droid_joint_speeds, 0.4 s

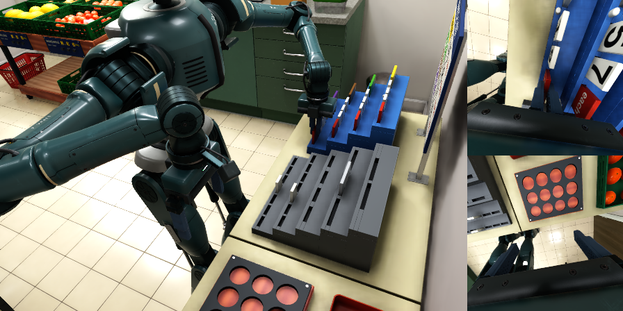R joints 137 89 -123 132 -80 100 -136, 299 -348 283, 0 0 -100, 0 -100 0, 110. L joints 58 62 -85 122 -115 78 -28, 343 244 69, 1 0 -100, 100 0 1, 7. Torso joints 474. Base. Camera 589 -691 756, -41 66 -63, 89 45 -10

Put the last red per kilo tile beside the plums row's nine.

[0.00, 0.00, 0.00, 0.00, 0.00, 0.00, 0.00, 0.00, -0.04, -0.02, -0.02, -0.04, -0.04, -0.04, 0.00, 1.00, 0.000, 0.000, 0.000, 0.000]
